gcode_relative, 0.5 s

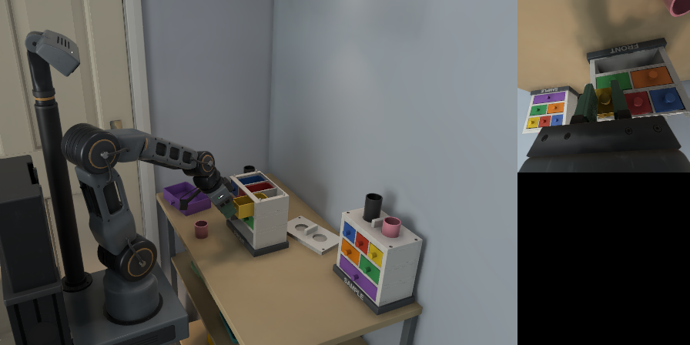R 381 86 161, 47 -1 -88, 3 100 0, 24. Base. Camera -142 -1053 870, 44 79 -42, 88 -47 2

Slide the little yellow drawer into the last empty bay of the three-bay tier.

G91 G1 X35.0 Y-0.6 Z3.3 A0.0 B0.0 C0.0 S19.4
